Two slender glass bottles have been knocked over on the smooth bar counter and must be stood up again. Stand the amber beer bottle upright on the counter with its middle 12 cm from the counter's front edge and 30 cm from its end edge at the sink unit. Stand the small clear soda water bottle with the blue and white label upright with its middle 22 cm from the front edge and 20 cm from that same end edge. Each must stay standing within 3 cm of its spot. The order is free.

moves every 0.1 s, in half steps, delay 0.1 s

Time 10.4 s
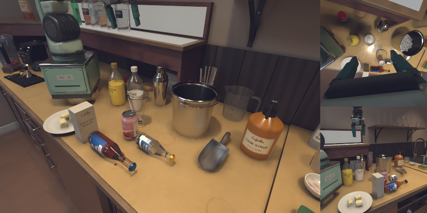C532 R464524437517598510595486472094e385437464

hold
R502502499500502500500
R512508493501508497500
R528518481501518495500
R545530466505532492500
R560542452506544490500
R571554436508556486500
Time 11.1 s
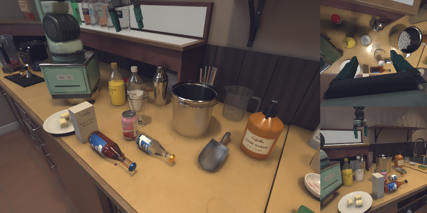C532 R469527433522597509590484460094e390438462

R575564423510566482500e569516445
R575576404511578479500e572524429
R566584393513584478500e569532421
R558590383514588477500e567540413
R543594377515592475500e558548407
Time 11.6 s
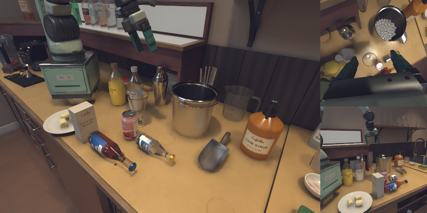C532 R487545412538592499548479415094e408443447

R523594374515592475500e546552405
R505592380513588476500e535556407
R493588387513582478500
R481578402511574479500
R476564421509562483500
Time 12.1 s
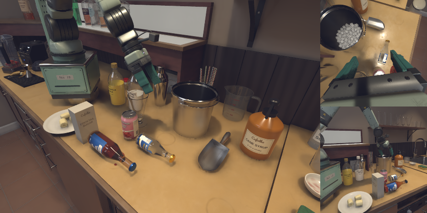C532 R493568382547585477470491405094e420457424

R476550440506548487500e504538451
R485532463502530492500e504524472
R490516480501516497500
hold
R498500501500500500500
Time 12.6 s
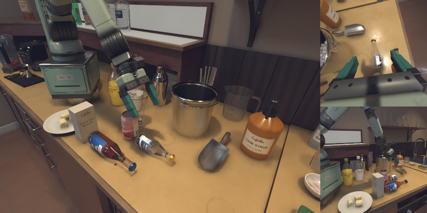C532 R488580368544582464437500422094e421465413

hold
R500500500
R504508495
R513522490
R522544482
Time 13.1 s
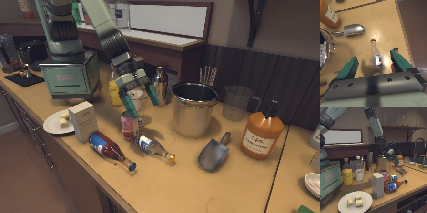C532 R488580367544582464437500423094e422465412

R535564472
R542578465
R544580464
R539572467
R530554475
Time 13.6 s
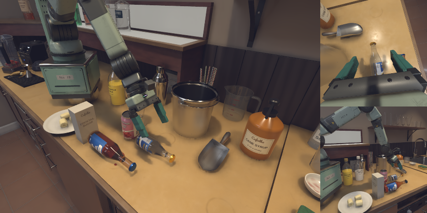C532 R497597360544582464437500422094e430481404

R519532484
hold
R502502499
hold
hold
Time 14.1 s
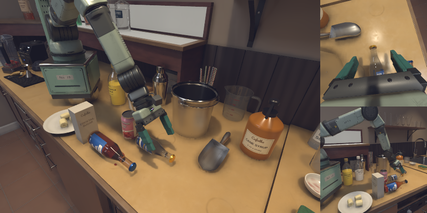C532 R501605357544582464437500422094e434490401

hold
R509512492500500500466
R521524485
R532540479
R538548475
R534550475
R529544478
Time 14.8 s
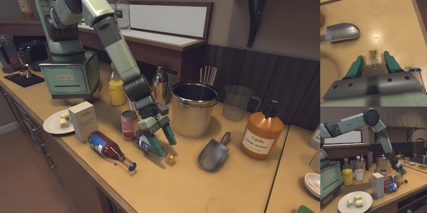C532 R507612353544582464437500422060e440499401

R522538482
R516528488
R508516493
hold
hold
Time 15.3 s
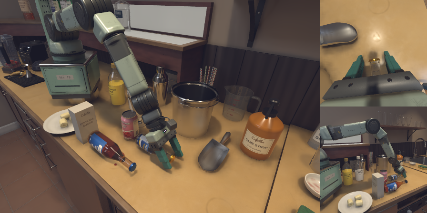C532 R512620349544582464437500422060e445509401

R501500502500500500466
hold
hold
hold
hold
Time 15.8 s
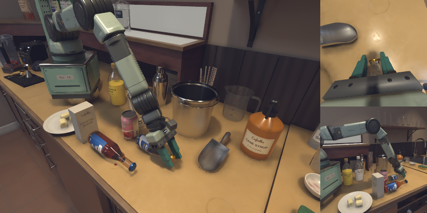C532 R513621349544582464437500422039e445509401

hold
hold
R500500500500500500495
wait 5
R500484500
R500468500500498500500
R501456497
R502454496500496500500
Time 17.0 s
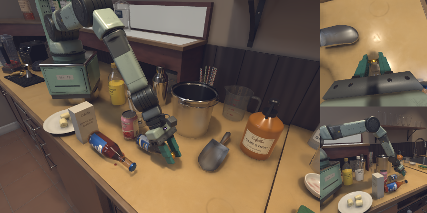C532 R513617349545582464437500422030e445507402

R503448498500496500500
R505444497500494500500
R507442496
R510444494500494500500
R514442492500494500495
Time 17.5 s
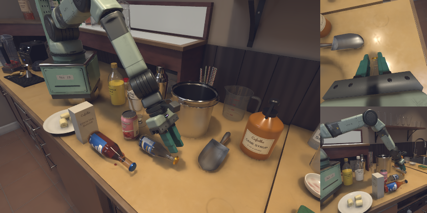C532 R514603348546582466440500420025e444497405

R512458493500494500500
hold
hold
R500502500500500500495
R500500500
